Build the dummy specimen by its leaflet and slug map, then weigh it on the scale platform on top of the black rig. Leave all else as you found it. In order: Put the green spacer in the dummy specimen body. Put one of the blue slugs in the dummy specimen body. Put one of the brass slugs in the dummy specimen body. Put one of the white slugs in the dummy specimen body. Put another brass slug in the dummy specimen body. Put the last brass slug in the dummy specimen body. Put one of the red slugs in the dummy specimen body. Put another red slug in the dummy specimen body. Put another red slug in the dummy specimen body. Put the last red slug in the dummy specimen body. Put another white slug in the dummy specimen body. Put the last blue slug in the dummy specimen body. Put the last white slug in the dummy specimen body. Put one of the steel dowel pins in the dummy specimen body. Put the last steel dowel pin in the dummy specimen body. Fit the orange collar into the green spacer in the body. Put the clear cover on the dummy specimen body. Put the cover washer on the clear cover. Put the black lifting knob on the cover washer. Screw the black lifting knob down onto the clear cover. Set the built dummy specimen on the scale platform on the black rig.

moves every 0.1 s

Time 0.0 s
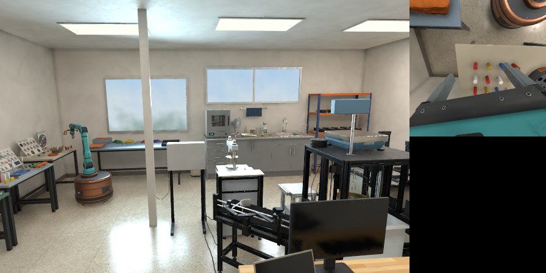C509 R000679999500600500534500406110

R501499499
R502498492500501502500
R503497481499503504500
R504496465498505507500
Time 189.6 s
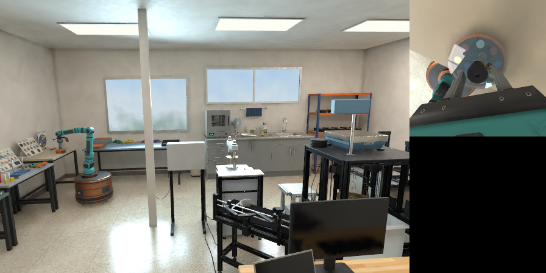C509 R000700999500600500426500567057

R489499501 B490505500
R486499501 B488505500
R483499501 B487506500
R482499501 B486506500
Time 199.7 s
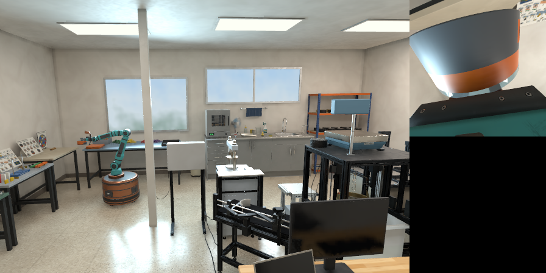C509 R000664999400500505495500400034

B430534506
B429535506
B428536506
B427536506
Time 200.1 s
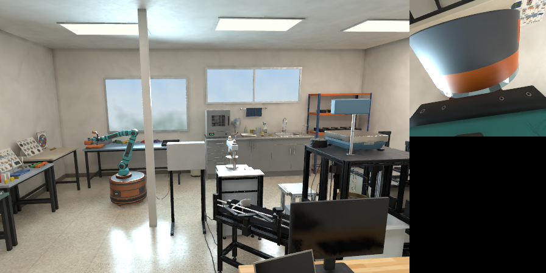C509 R019664999400500503497500400034

B427536506
B427536506
B426536506
B426536507
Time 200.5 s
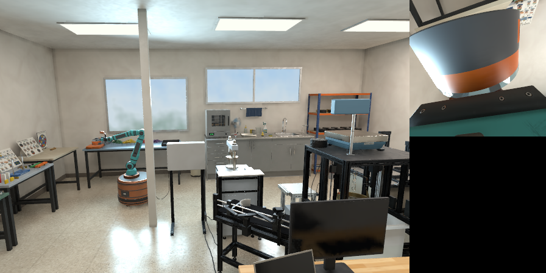C509 R052664999400500501499500400034

B427536507
B428535506
R501494500 B428535506
B428535506
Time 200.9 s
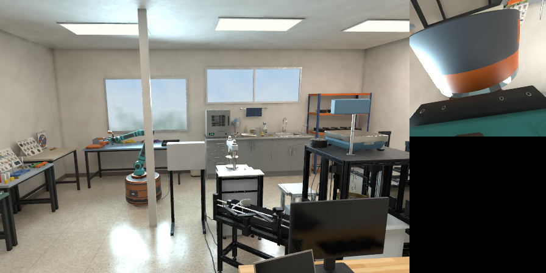C509 R085664999400500499501500400034

B429535506
B431534506
B432533506
B434533505
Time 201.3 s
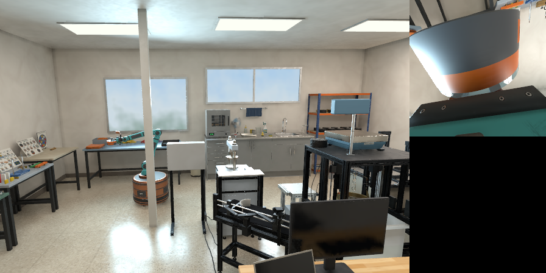C509 R116664999400500498502500400034

B435532505
B437531505
B439530506
B441529505
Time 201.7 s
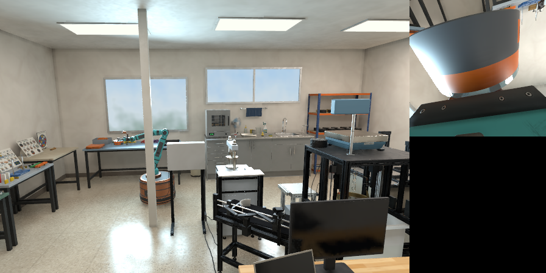C509 R142664999400500496504500400034

B444528505
B446527504
B449525504
R501493500500500503500 B451524504
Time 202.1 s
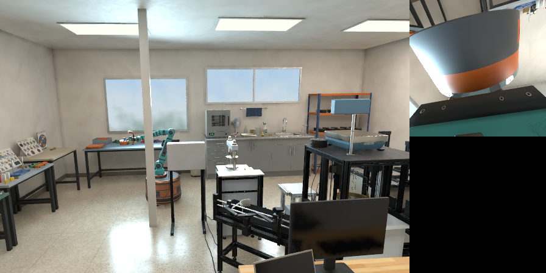C509 R167664999400500495505500400034

B454522504
B457521504
B460520504
B464518503
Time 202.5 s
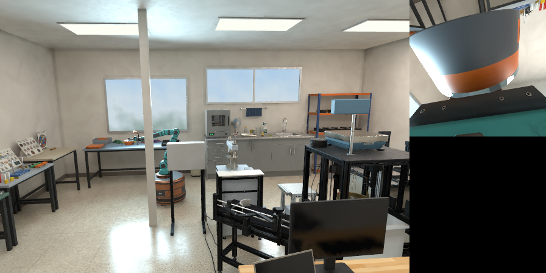C509 R189664999400500494506500400034

B467516503
R501494501 B470515502
B473513502
B477512502
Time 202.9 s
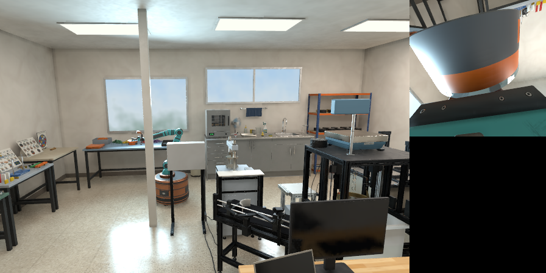C509 R202664999400500493507500400034

B481509502
B484508501
B488506501
B492504501
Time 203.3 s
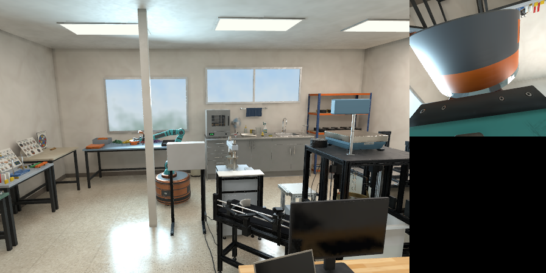C509 R209664999400500493507500400034

B495502501
hold
B497502500
B495504500
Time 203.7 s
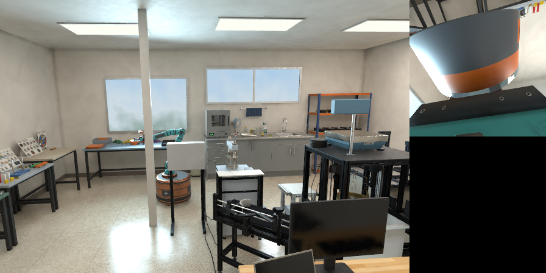C509 R210664999400500493507500400034

B491507501
B488510501
B485512501
B482514501
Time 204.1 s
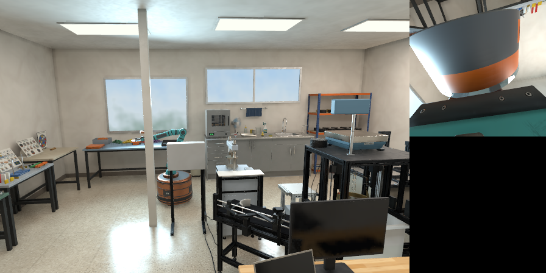C509 R217664999400500492508500400034

B478516502
B475519502
B472521503
B469523503
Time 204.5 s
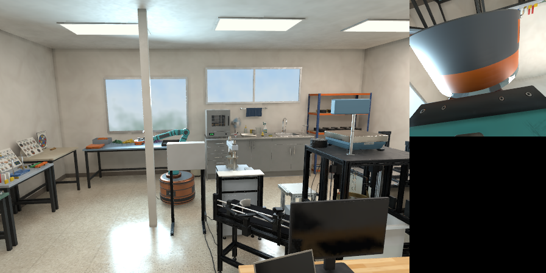C509 R230664999400500492508500400034

B466525503
B463528503
B461530503
B458532504
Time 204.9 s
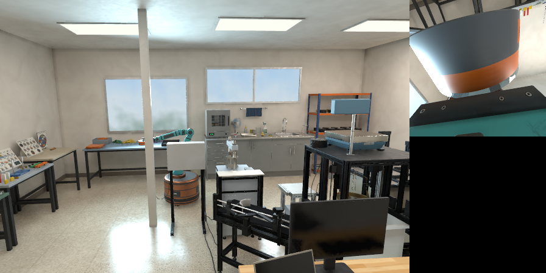C509 R249664999400500491509500400034

B456533504
B453535504
B451537504
B449539505
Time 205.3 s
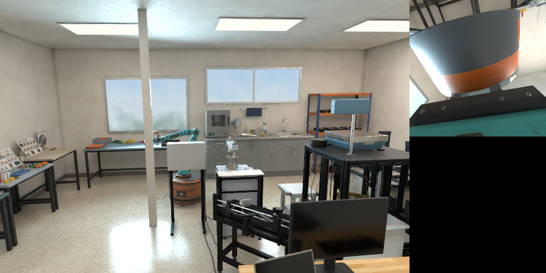C509 R273664999401500490510500401034

B447540505
B445541505
B443542505
B442544505
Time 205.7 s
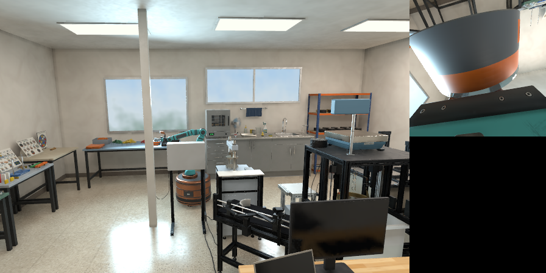C509 R298664999401500488512500401034

B440545505
B439546505
B438546505
B437547505
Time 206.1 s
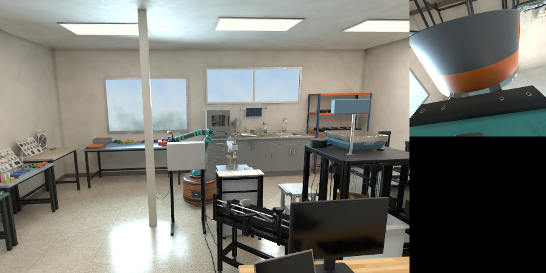C509 R333664999401500487513500401034

B436548506
B435549506
B435549506
B435549505
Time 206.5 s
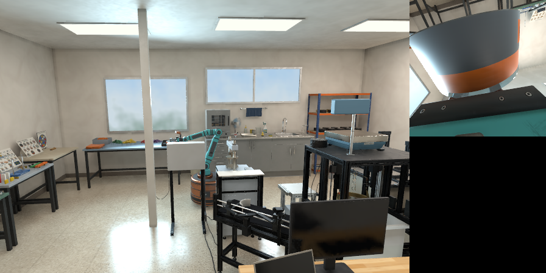C509 R366664999401500485515500401034

B435549506
B434549506
B434549506
B435549505
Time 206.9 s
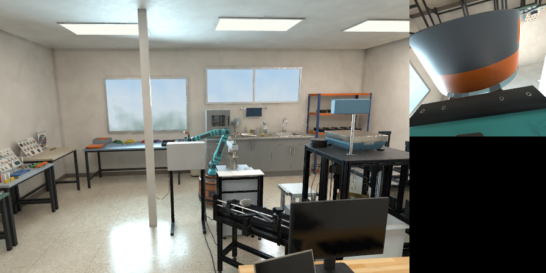C509 R400664999401500484516500401034

B436548505
B436548505
B437547506
B438546506
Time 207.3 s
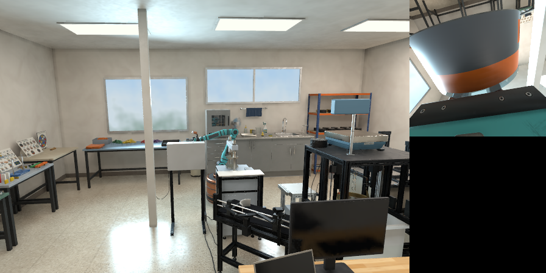C509 R433664999402500482518500402034

B440545505
B441545505
B442544505
B443542505
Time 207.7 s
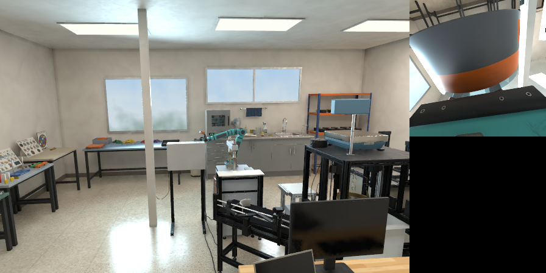C509 R463664999402500481519500402034

B446541505
B448539505
B450538504
B451536504
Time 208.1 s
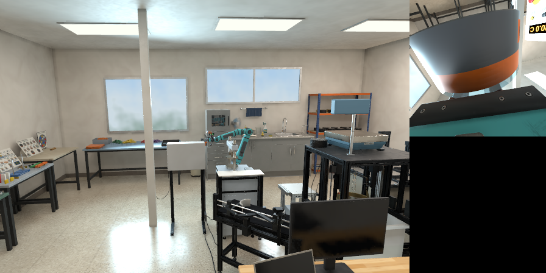C509 R490664999402500479521500402034

B454535504
B456533504
B459531503
B462529503
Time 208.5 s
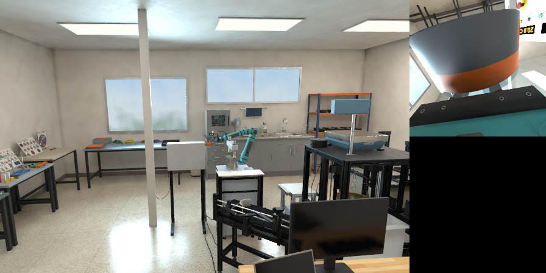C509 R512664999402500478522500402034

B465527503
B467524503
B470522503
B473520503
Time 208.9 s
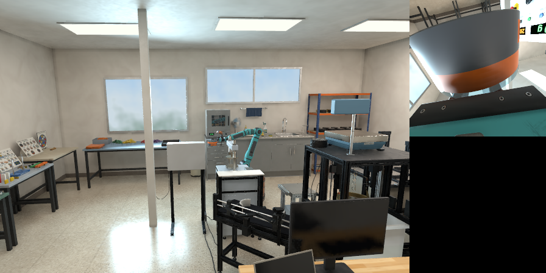C509 R529664999403500478522500403034

B476518502
B479516502
B482513501
B486511501
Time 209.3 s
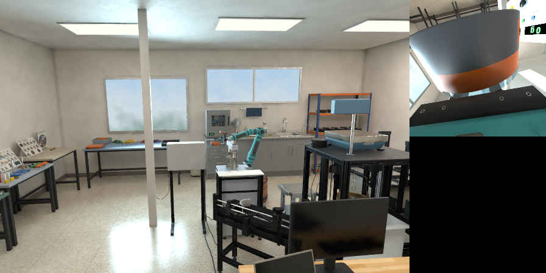C509 R539664999403500477523500403034

B489508501
B492506501
B495504500
hold
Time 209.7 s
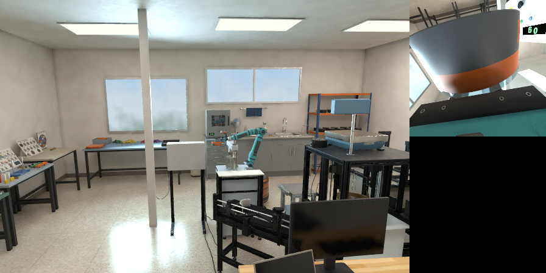C509 R543664999403500477523500403034

B499504500
B497508500
B494514500
B491519500
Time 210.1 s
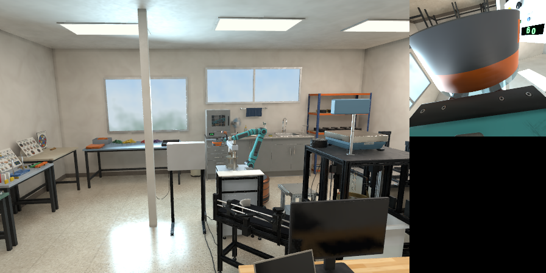C509 R545664999403500477523500403034

B489524500
B487529500
B485534500
B483539500
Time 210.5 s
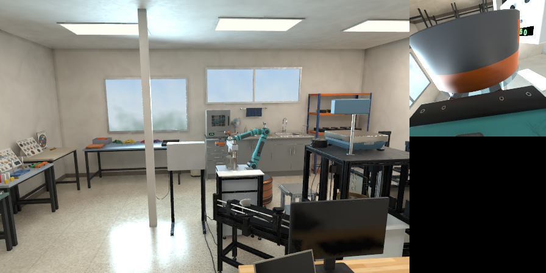C509 R557664999403500477523500403034

B481543500
B479547500
B478551500
B476555500
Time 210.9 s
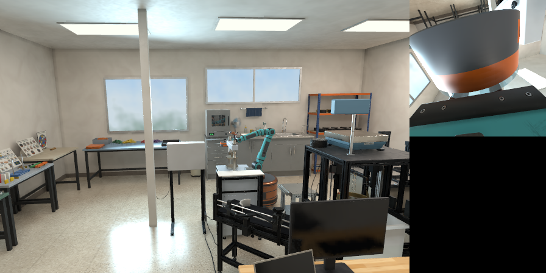C509 R577664999403500477523500403034

B474559500
B473562500
B472564500
B471567500
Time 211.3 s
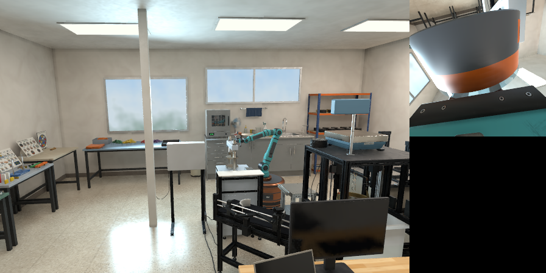C509 R602664999403500477523500403034

B470569500
B469571500
B468571500
B468572499
